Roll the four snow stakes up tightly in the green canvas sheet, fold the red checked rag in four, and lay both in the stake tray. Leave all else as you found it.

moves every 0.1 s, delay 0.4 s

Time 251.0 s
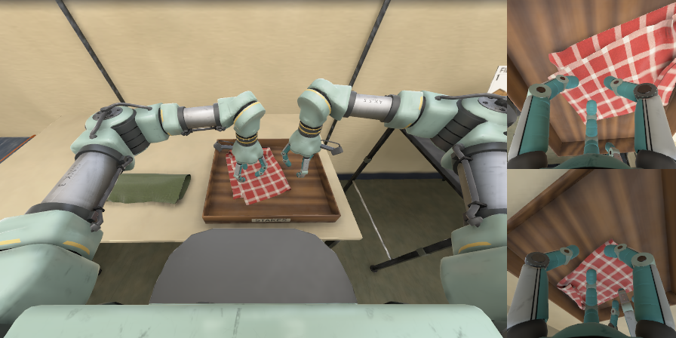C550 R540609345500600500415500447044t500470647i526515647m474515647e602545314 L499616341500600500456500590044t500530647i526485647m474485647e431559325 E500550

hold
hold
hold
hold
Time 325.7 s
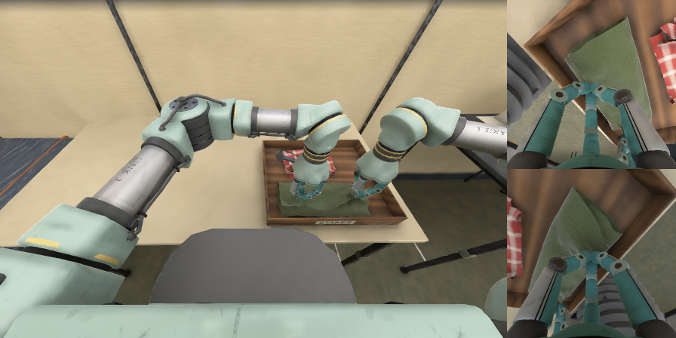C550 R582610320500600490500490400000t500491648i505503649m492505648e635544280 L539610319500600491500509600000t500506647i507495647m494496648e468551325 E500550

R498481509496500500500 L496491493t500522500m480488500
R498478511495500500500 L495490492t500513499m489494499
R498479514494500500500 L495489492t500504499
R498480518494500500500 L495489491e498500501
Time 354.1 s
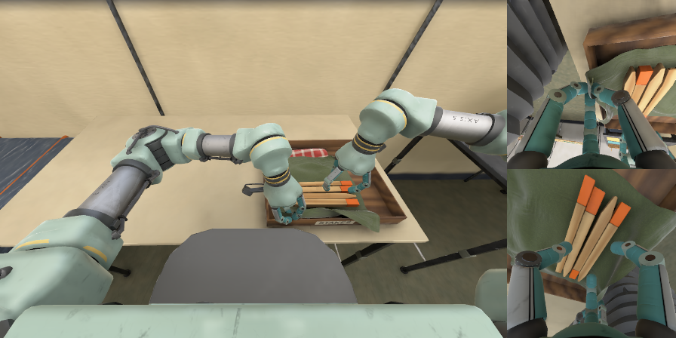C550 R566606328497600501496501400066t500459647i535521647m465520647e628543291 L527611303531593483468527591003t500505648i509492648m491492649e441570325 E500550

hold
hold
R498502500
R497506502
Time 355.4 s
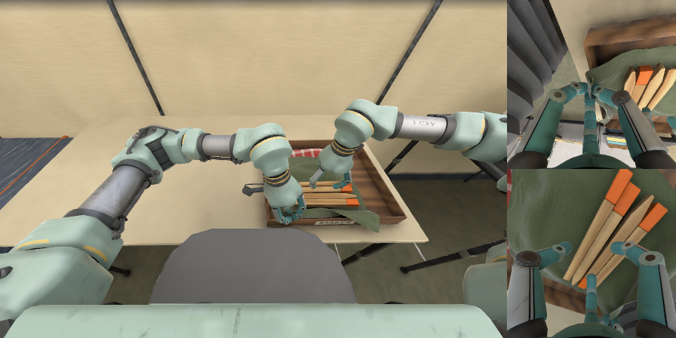C550 R560616336500600505500505400066t500459647i535521647m465520647e620548300 L527611303531593483468527591003t500505648i509492648m491492649e441570325 E500550

R499501499
hold
hold
hold
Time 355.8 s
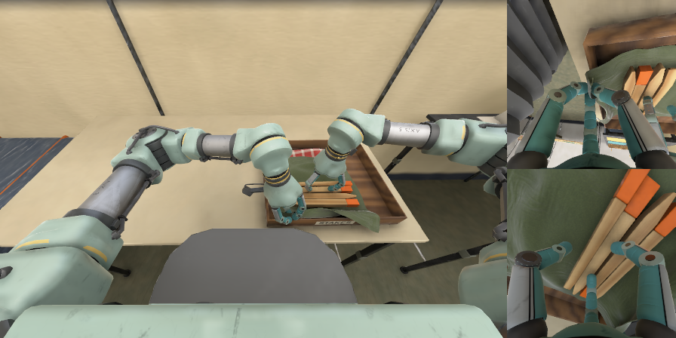C550 R559621337500600505500505400066t500459647i535521647m465520647e620550301 L527611303531593483468527591003t500505648i509492648m491492649e441570325 E500550

R499500499
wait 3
Rm499500500
R499500501
R499500503
R499500506
R499500509i500499500
R499500510
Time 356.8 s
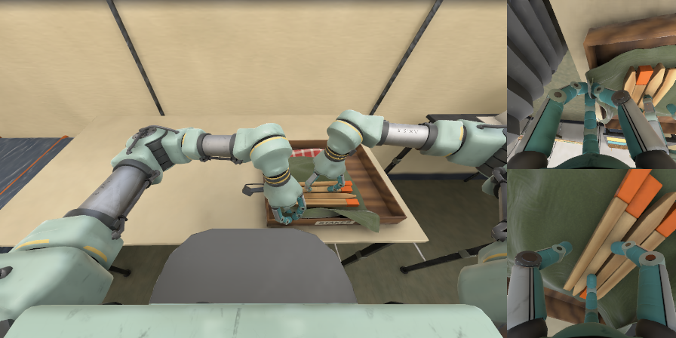C550 R559621337500600505500505400066t500459647i535521647m465521646e620551301 L527611303531593483468527591003t500505648i509492648m491492649e441570325 E500550

R499500511
R499500511i500498500
R500499511
R500499509m500498501
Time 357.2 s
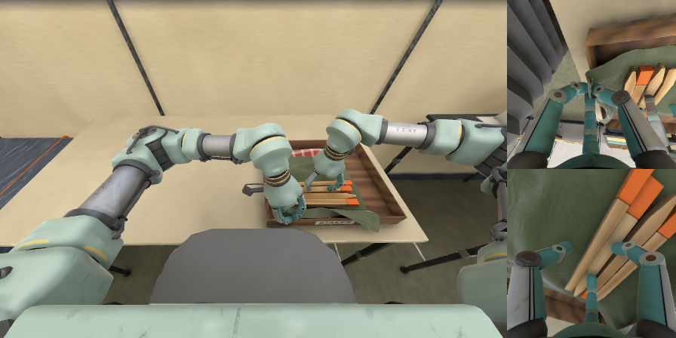C550 R559621339500600504500504400067t500459647i535521647m464521646e619551302 L527611303531593483468527591003t500505648i509492648m491492649e441570325 E500550

Ri501498500
R499500503
hold
Ri500501500
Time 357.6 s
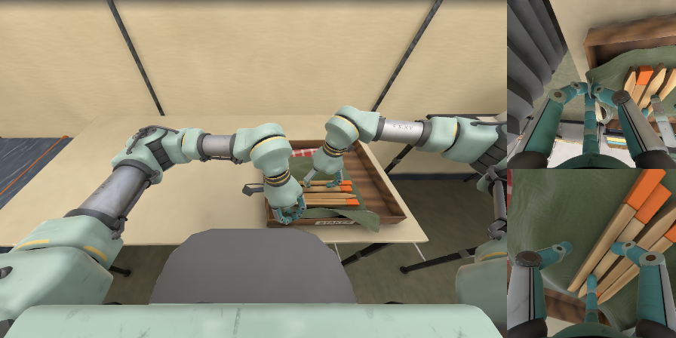C550 R559621341500600504500504400067t500459647i535521646m464521646e618551303 L527611303531593483468527591003t500505648i509492648m491492649e441570325 E500550

hold
hold
R499500501i499501500
R500500502m500500499
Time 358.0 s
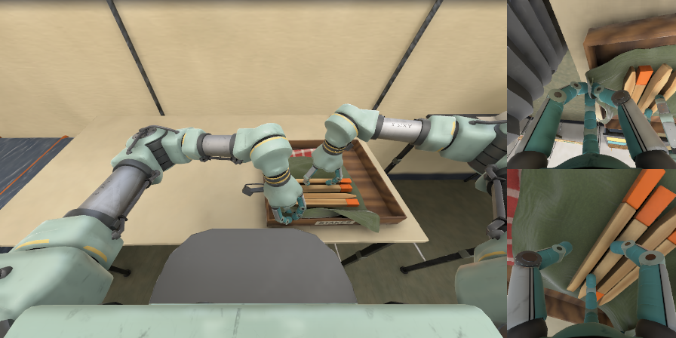C550 R559621343500600504500504400066t500459647i536519646m464520647e617551303 L527611303531593483468527591003t500505648i509492648m491492649e441570325 E500550

R500500504501500500500i499502501
R500500505
R499501506502500500500m500501500
R499501506502500500500i500501500
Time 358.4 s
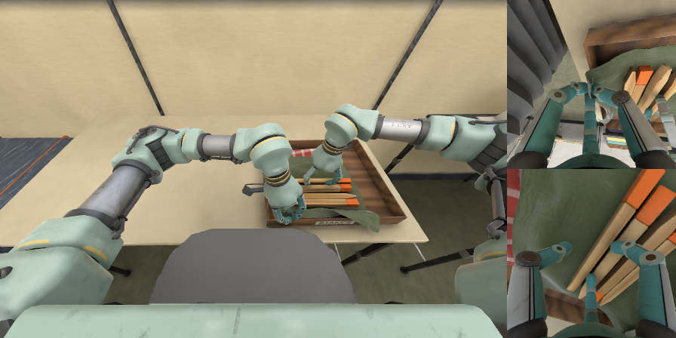C550 R559621343500600505500505400066t500459647i536520646m464520647e617551303 L527611303531593483468527591003t500505648i509492648m491492649e441570325 E500550

R499501507503500500500
R499500507i501500500
R499499506503500500500
R499498505
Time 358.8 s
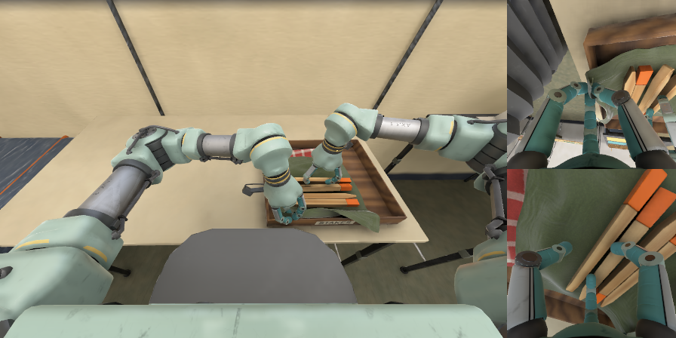C550 R559621345500600505500505400066t500459647i535521647m464520646e617551303 L527611303531593483468527591003t500505648i509492648m491492649e441570325 E500550

R499497503502500500500
R499495500502500500500
R499494497502500500500
R499493495502500500500
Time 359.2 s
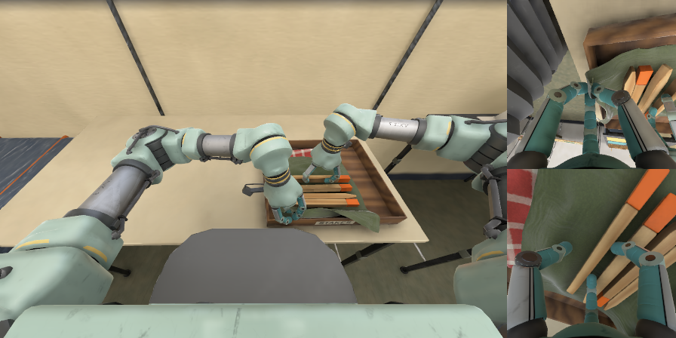C550 R559622347500600507500507400066t500459647i535521647m465521646e616551304 L527611303531593483468527591003t500505648i509492648m491492649e441570325 E500550

hold
R499496496
hold
hold
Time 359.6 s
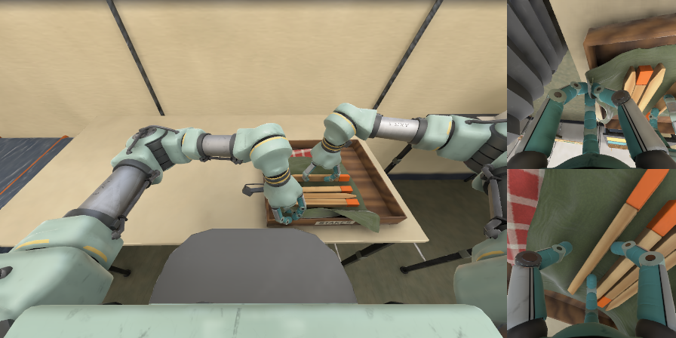C550 R559621348500600509500509400066t500459647i535521647m465521646e617551303 L527611303531593483468527591003t500505648i509492648m491492649e441570325 E500550

hold
R500496500t500496500i504502500m496502500
R502495501499500500500t500491500i508504500m492504500
R503493502
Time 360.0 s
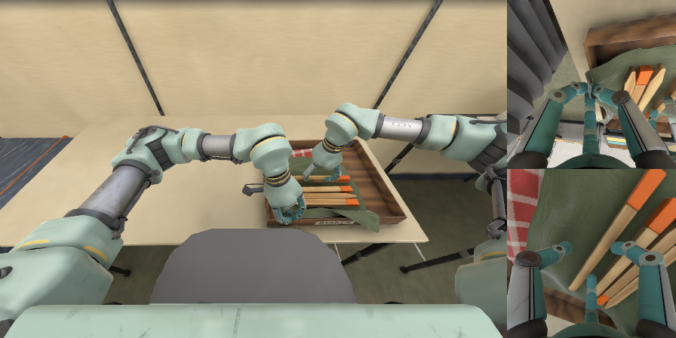C550 R559620347500599510500510401066t500459647i535521647m464521646e617550303 L527611303531593483468527591003t500505648i509492648m491492649e441570325 E500550

R503493504
R502495505
R500497507499500499500
R499499507
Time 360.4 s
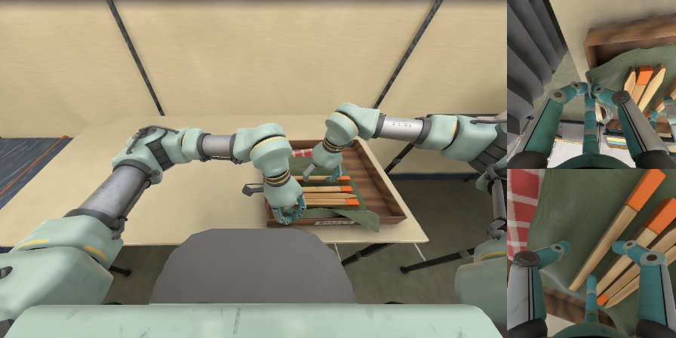C550 R559620347500599510500510401078t500453647i540523647m460523646e617550303 L527611303531593483468527591003t500505648i509492648m491492649e441570325 E500550

R499500506
R499501504500500500500
hold
hold
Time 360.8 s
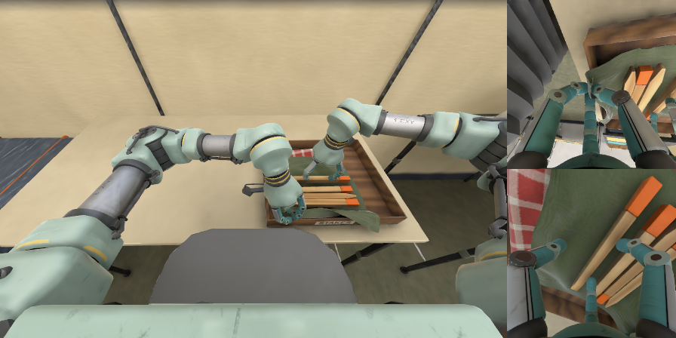C550 R560619349500600509500509400083t500450647i543525647m457525646e617549303 L527611303531593483468527591003t500505648i509492648m491492649e441570325 E500550

hold
hold
R499499499
R499500499
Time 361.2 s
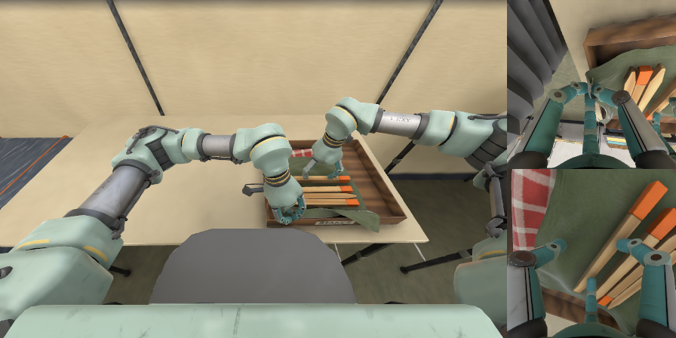C550 R560619350500600509500509400083t500450647i543525647m457525646e616550304 L527611303531593483468527591003t500505648i509492648m491492649e441570325 E500550

hold
R499501499
R499501498
R499501495
R499501492
R500500490
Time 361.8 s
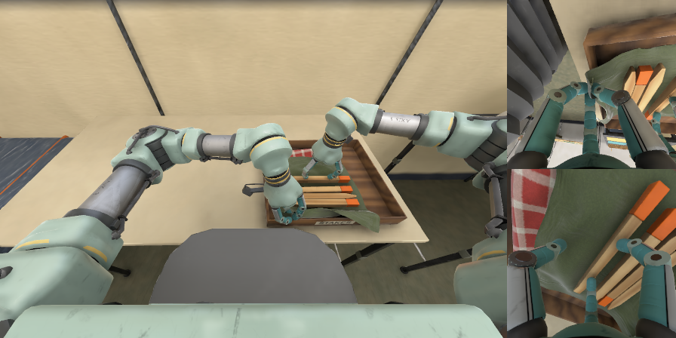C550 R560620350500600509500509400083t500450647i543525647m457525646e616550304 L527611303531593483468527591003t500505648i509492648m491492649e441570325 E500550

R500500489
R500500489
R499501490i500502500
Rm500501501
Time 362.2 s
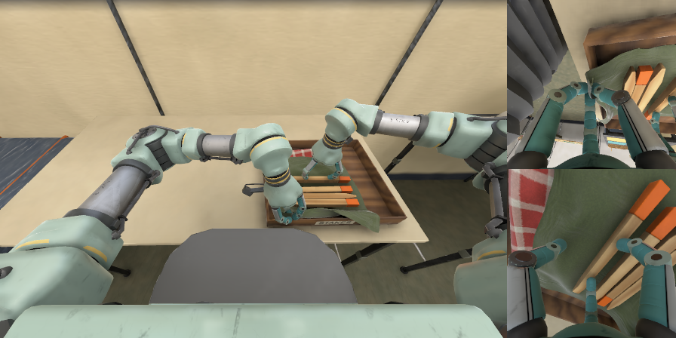C550 R560620350500600509500509400083t500450647i544524647m457524646e616550304 L527611303531593483468527591003t500505648i509492648m491492649e441570325 E500550

R499500495
Ri500502500
hold
hold
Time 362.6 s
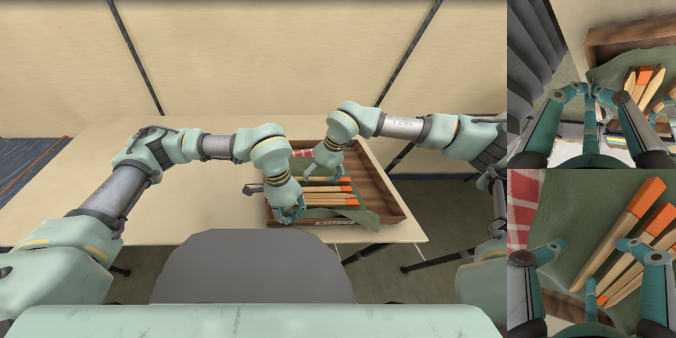C550 R560620347500600509500509400083t500450647i543524646m457524646e617550303 L527611303531593483468527591003t500505648i509492648m491492649e441570325 E500550

R499501498
R499502497
R499503495i500499501m500499500
R499503494
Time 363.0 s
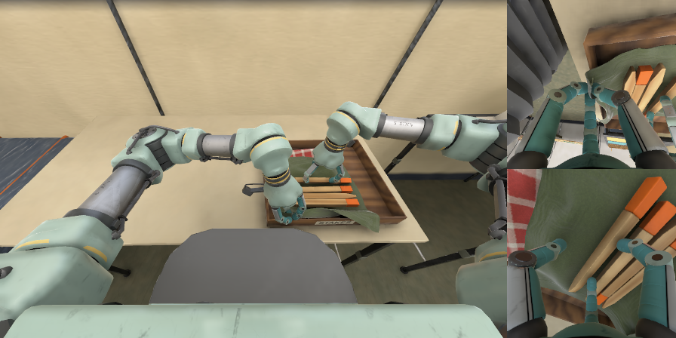C550 R560620346500600509500509400084t500450647i543526646m457526647e618550303 L527611303531593483468527591003t500505648i509492648m491492649e441570325 E500550

R500503493
R500502493m499499499
R500499492i500499500m499500500
R499495491
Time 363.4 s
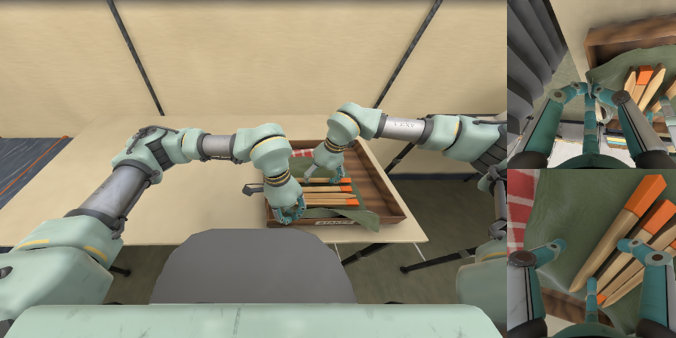C550 R560620346500600509500509400084t500450647i544526647m457526647e618550302 L527611303531593483468527591003t500505648i509492648m491492649e441570325 E500550

R500493490501500500500
R502491488
R504492485502500500500m501500500
R506494483
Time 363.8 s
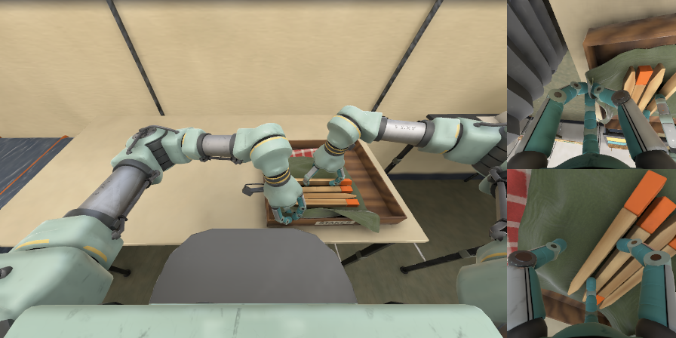C550 R560621343500600509500509400084t500450647i543525647m456525647e619551301 L527611303531593483468527591003t500505648i509492648m491492649e441570325 E500550

R507497482
R506499484
R504500488
hold
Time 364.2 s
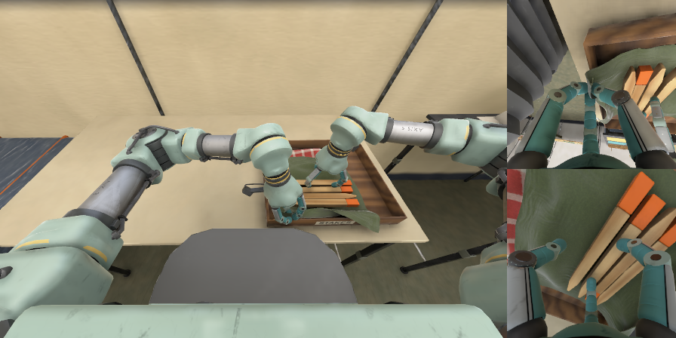C550 R562619340500599510500510401084t500450647i543525647m456525647e621550299 L527611303531593483468527591003t500505648i509492648m491492649e441570325 E500550

hold
hold
hold
R499499499501500500500t500503500i497499500m503498500
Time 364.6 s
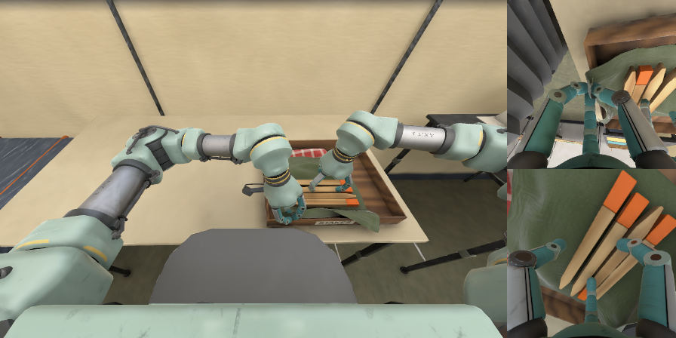C550 R563619336500599511500511401084t500450647i543525647m457525647e624550297 L527611303531593483468527591003t500505648i509492648m491492649e441570325 E500550

R499500498502500500500t500504499i495498499m505497499
R498501498504500500500t500502500i498499500m502499500
R498502497505500500500t500504500i495497500m505497500
R498502497505500500500t500500501i501500500m499500500
R498502497505500500500t500499500
Ri502501500
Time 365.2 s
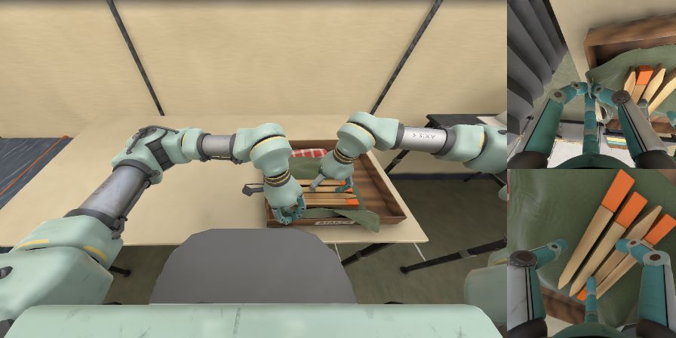C550 R563619336500599511500511401079t500452646i541524647m459524647e624550296 L527611303531593483468527591003t500505648i509492648m491492649e441570325 E500550

hold
hold
hold
hold
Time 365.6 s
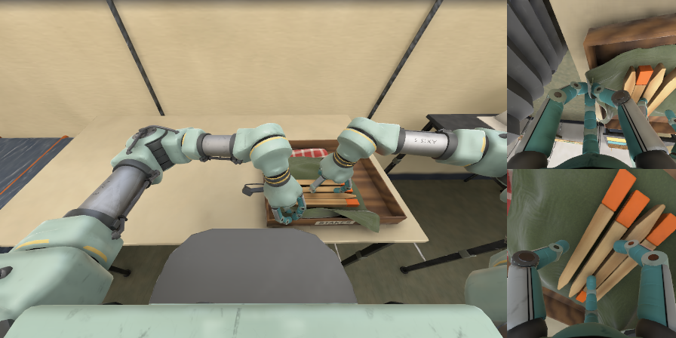C550 R563620336500599516500516401076t500454647i540523647m460523646e625551295 L527611303531593483468527591003t500505648i509492648m491492649e441570325 E500550

Ri500501500
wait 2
R499500499m500501501
Ri500502500
hold
R499500500
R499500501
R499500502m499501500
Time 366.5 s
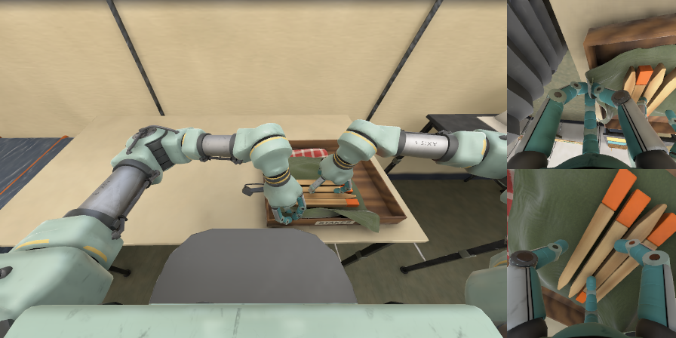C550 R563620335500598518500518402078t500453646i541523647m459523646e625552295 L527611303531593483468527591003t500505648i509492648m491492649e441570325 E500550

R499500504
R499500505
R499500506
R499499506i500499500m499499500
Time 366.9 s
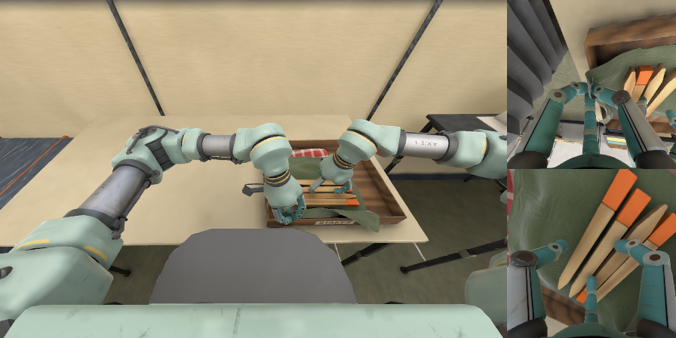C550 R563620336500598517500517402078t500453646i541524647m460524647e625552295 L527611303531593483468527591003t500505648i509492648m491492649e441570325 E500550

R500499506
R500500506i500498500m499498500
R499500506
R499499505
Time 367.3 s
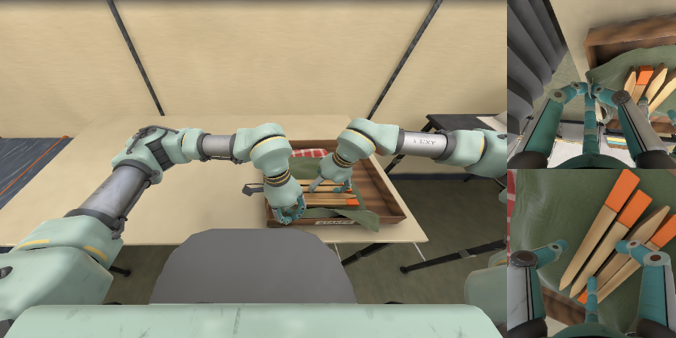C550 R563620337500599517500517401079t500453646i541525646m460525647e625552296 L527611303531593483468527591003t500505648i509492648m491492649e441570325 E500550

hold
Ri501498501
hold
Rm500499501
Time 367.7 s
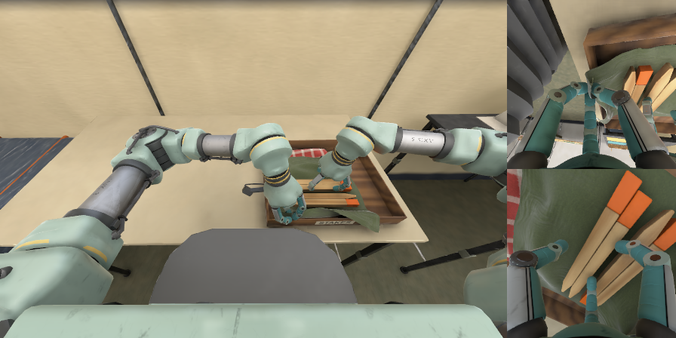C550 R563621339500599517500517401078t500453646i540524646m459524646e624552296 L527611303531593483468527591003t500505648i509492648m491492649e441570325 E500550

hold
hold
R498499498
R496499497i500499500m501500500
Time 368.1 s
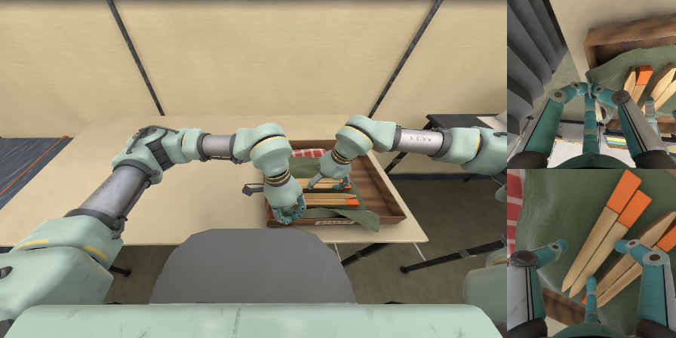C550 R563620340500599517500517401078t500453646i541524647m459523646e624552296 L527611303531593483468527591003t500505648i509492648m491492649e441570325 E500550

R494500495499500500500
R494502493
R494504494498500500500
R496506496498500500500m500501499
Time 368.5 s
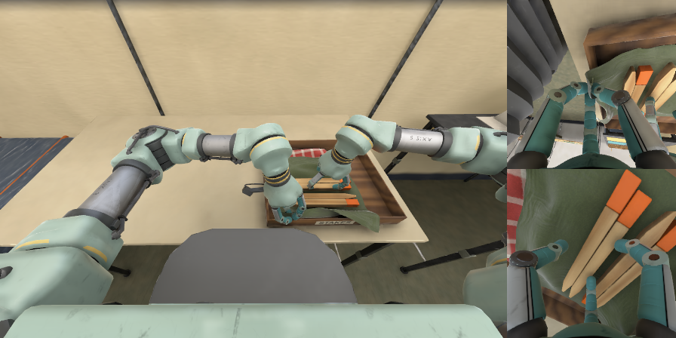C550 R563620340500598517500517402078t500453646i541523647m459523647e624552296 L527611303531593483468527591003t500505648i509492648m491492649e441570325 E500550

R497507498497500500500i498501499
R498508500496500500500i498502500m498502500 L499499499
R499509502496500500500
R499508504496500500500i498501501
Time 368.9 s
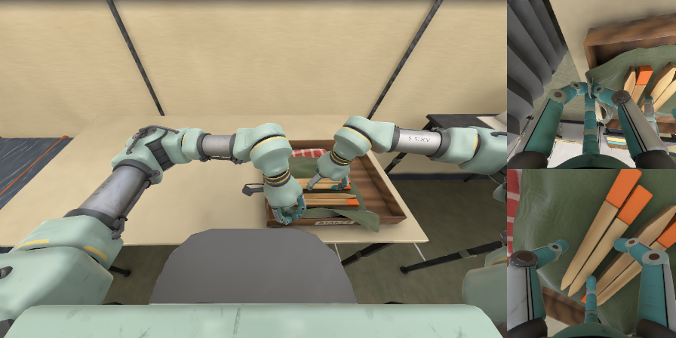C550 R561621338500599516500516401077t500453646i542522647m460523647e623552297 L527611303531593483468527591003t500505648i509492648m491492649e441570325 E500550

R499504504496500500500
R499502503496500500500i500499500m500499500
R499501503497500500500i501499500
R499501503497500500500
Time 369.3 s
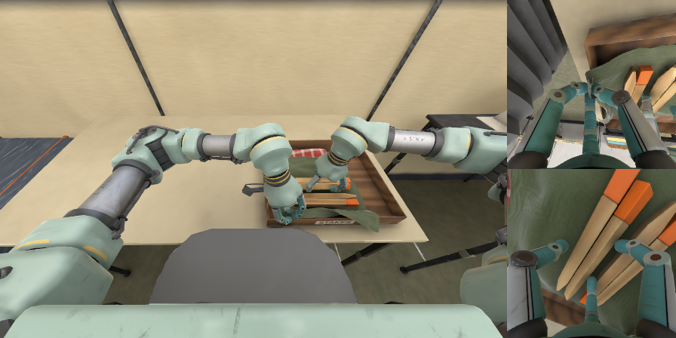C550 R561623338500599513500513401078t500453646i541524646m459524646e622553299 L527611303531594483468527591003t500505648i509492648m491492649e441570325 E500550

hold
hold
hold
hold
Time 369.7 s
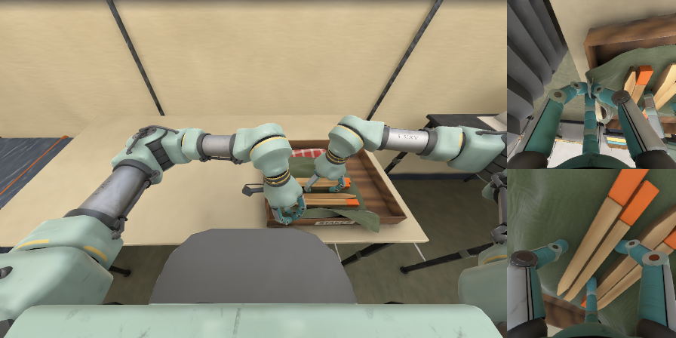C550 R561624339500600508500508400078t500453646i540523647m459524646e620553300 L527611303531593483468527591003t500505648i509492648m491492649e441570325 E500550

R499499499499500500500t500504500i496498500m504498500
Rt500512500i490494500m510494500
R499499498498500500500t500512500i490494500m510494500
R499499498498500500500t500510500i491494500m510494500
R499499498498500500500t500503499i495497499m504497499
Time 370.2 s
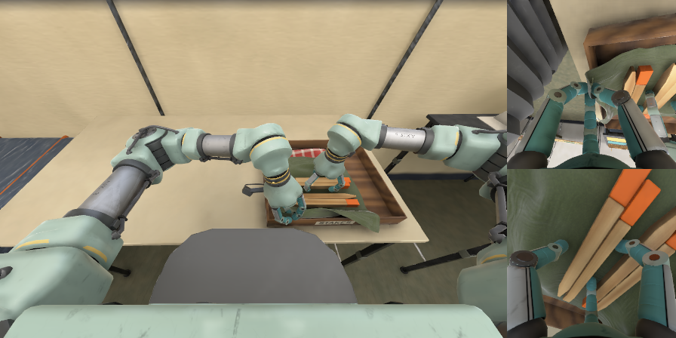C550 R561625340500600507500507400078t500453646i541523647m459524646e620553300 L527611303531593483468527591003t500505648i509492648m491492649e441570325 E500550

R499499498498500500500t500506498i493496497m506496498
R500499498498500500500t500509497i491494496m508494497
R500499498498500500500i493494498
Rt500511497i495493498m506493498
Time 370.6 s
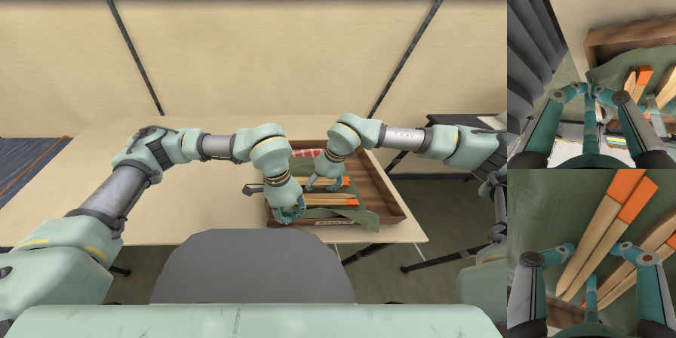C550 R561625340500600505500505400057t500464647i531518647m468519647e620553300 L527611303531593483468527591003t500505648i509492648m491492649e441570325 E500550

R499499498i496493499m504493499
Rt500510498i497493499m503493499
Ri497492499
Rm503493499
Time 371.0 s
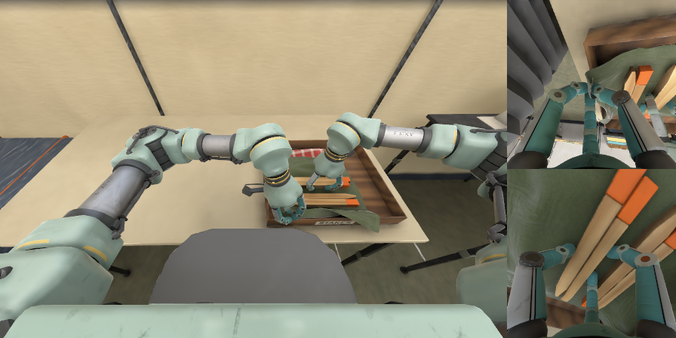C550 R561625339500600503500503400050t500464646i526517645m473518645e620553301 L527611303531593483468527591003t500505648i509492648m491492649e441570325 E500550

Ri498492498m502493498
hold
Rm502493498
Ri499492499m501493499
hold
Rt500511497
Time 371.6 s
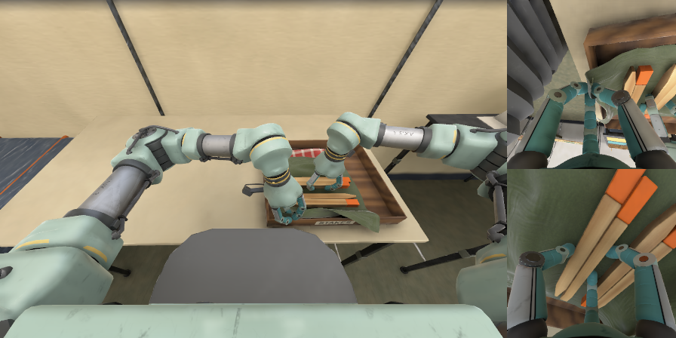C550 R561625339500600502500502400049t500464647i526516645m474516645e619553301 L527611303531593483468527591003t500505648i509492648m491492649e441570325 E500550

Ri499492499m500492499
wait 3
Ri493495498m507496498
R499497499
R499494499
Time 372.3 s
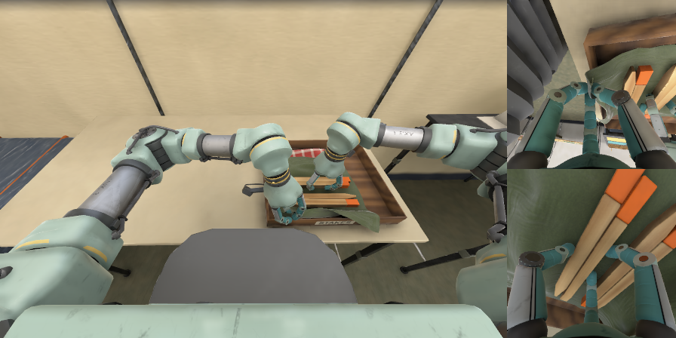C550 R561625339500600502500502400049t500463647i526516646m473516645e619553301 L527611303531593483468527591003t500505648i509492648m491492649e441570325 E500550

R499489499
R499485499
R499482499i496494498
R499482499
R499485499
